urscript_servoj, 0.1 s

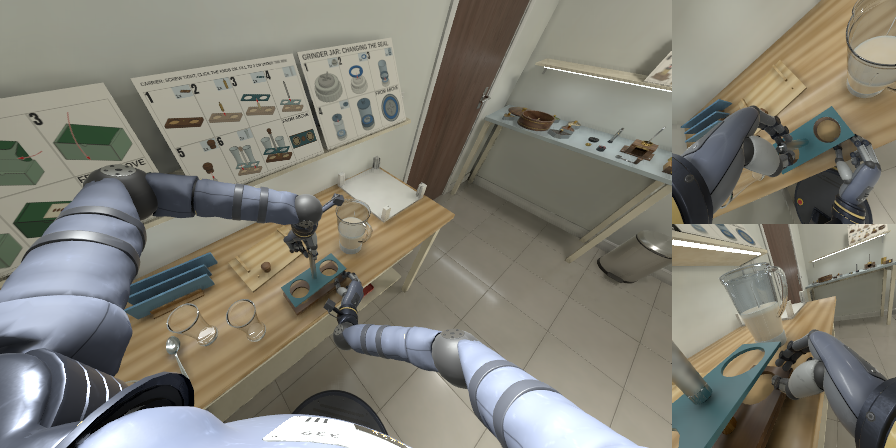R joints 38 -3 -114 50 -37 -70 -172, 528 79 32, 66 56 -50, 73 -63 26, 14, tips 17 32 125, 23 61 126, 7 61 126, -10 40 66, -21 39 60. L joints 84 38 -108 105 65 -80 124, 491 165 213, -21 -27 -94, -58 -74 34, 13, tips 16 -34 123, 23 -61 124, 6 -63 125, -9 -40 59, -21 -40 54. Torso joints 918. Base. Head 11 48. Camera 124 15 778, 66 13 -74, 20 -98 0
servoj([0.6667, -0.0515, -1.9833, 0.8700, -0.6544, -1.2157, -2.9987]) # right
rq_move(218) # right
set_thumb([0.017, 0.032, 0.125]) # right
set_index([0.023, 0.061, 0.126]) # right
set_middle([0.007, 0.061, 0.126]) # right
set_ring([-0.010, 0.040, 0.066]) # right
set_little([-0.021, 0.039, 0.060]) # right
servoj([1.4747, 0.6718, -1.8802, 1.8317, 1.1376, -1.3938, 2.1705]) # left
rq_move(220) # left
set_thumb([0.016, -0.034, 0.123]) # left
set_index([0.023, -0.061, 0.124]) # left
set_middle([0.006, -0.063, 0.125]) # left
set_ring([-0.009, -0.040, 0.059]) # left
set_little([-0.021, -0.040, 0.054]) # left
set_torso([0.918])
set_base([0.000, 0.000, 0.0000])
set_head([0.1996, 0.8337])

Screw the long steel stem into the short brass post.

servoj([0.6595, -0.0574, -1.9866, 0.8440, -0.6463, -1.1913, -2.9953]) # right
rq_move(214) # right
set_thumb([0.006, 0.029, 0.124]) # right
set_middle([0.005, 0.056, 0.124]) # right
servoj([1.5119, 0.7037, -1.9273, 1.8430, 1.1023, -1.2350, 1.7341]) # left
rq_move(255) # left
set_thumb([0.015, -0.042, 0.121]) # left
set_index([0.023, -0.059, 0.124]) # left
set_middle([0.006, -0.057, 0.123]) # left
set_ring([-0.009, -0.041, 0.057]) # left
set_little([-0.021, -0.041, 0.052]) # left
set_torso([0.916])
set_base([0.000, 0.000, -0.0001])
